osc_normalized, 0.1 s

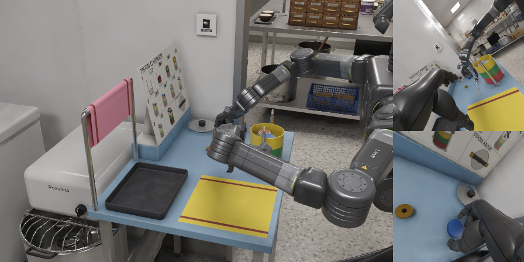R 575 -203 835, 0 0 -100, 87 -50 0, 36, tips 15 12 125, 15 82 125, 7 44 74, -10 40 66, -21 39 59. L 449 249 1029, 9 -49 -86, -15 85 -50, 96, tips 15 12 123, 21 -106 124, 4 -106 125, -13 -107 122, -28 -104 102. Base. Camera 234 1314 1642, 26 -85 -45, -96 -29 0

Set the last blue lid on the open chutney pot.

[0.000, 0.000, 0.000, 0.000, 0.000, 0.000, 0.38, 0.000, 0.000, 0.000, 0.000, 0.000, 0.000, 0.000, 0.000, 0.000, 0.000, 0.000, 0.000, 0.000, 0.000, 0.000, 0.000, 0.000, 0.000, 0.000, 0.000, 0.000, -1.00, 0.000, 0.000, 0.000, 0.000, 0.000, 0.000, 0.000, 0.000, 0.000, 0.000, 0.000, 0.000, 0.000, 0.000, 0.000, 0.000, 0.000, 0.000]
